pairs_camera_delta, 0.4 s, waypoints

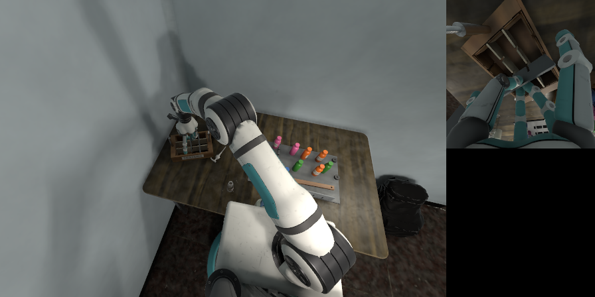R -178 -60 976, 0 52 85, 99 -13 8, 2, tips 0 -7 146, 90 -29 145, 6 8 146, -6 8 148, -89 -29 145. Base. Camera 923, 0 -52 -86

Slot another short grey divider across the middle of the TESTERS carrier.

position x=+1 y=+5 z=+10 rotation rx=-0.7 ry=+0.1 rz=+0.1 grip=-2 thumb thumb_x=-1 thumb_y=+13 thumb_z=-8 index index_x=+0 index_y=+0 index_z=+0 middle middle_x=-10 middle_y=-11 middle_z=-9 ring ring_x=+8 ring_y=-8 ring_z=-6 little little_x=+0 little_y=+0 little_z=+0 | base forward=+0 left=+0 turn_left=+0.0
